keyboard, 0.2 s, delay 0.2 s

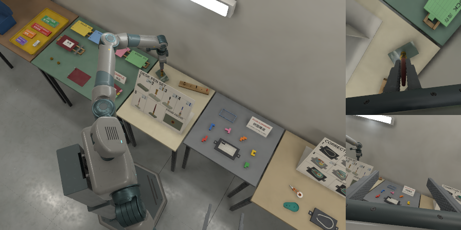R 258 1242 114, 29 7 95, 95 -11 -28, 128. L -43 1603 1118, 0 100 0, -19 0 98, 14. Base. Camera 1738, 2 91 42, 100 -2 0

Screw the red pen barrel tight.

L> d1 s1 e24 x14
